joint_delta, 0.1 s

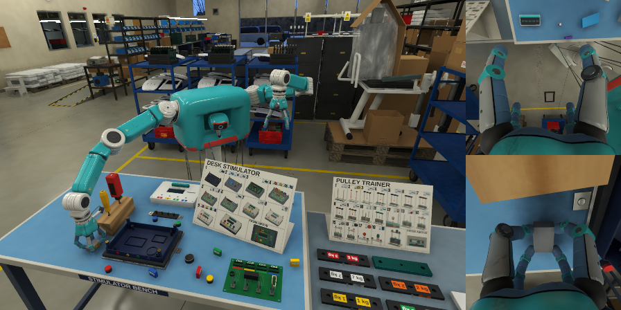R joints 48 77 -90 38 -54 61 145, 361 -736 14, 0 1 -100, 100 -5 -1, 41, tips 0 -27 121, 28 0 122, 0 28 122, -28 0 122. L joints 94 51 -57 101 -73 107 -16, 415 156 369, 0 0 -100, 0 -100 0, 126, tips 0 73 123, 73 0 123, 0 -73 123, -73 0 123. Torso joints 562. Base. Camera 1322 -617 800, -77 44 -45, 51 86 -2

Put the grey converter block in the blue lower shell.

R517528497534489508505485t500530482i458500469m500458469r542500469 L500501500502500500500500 B500500500
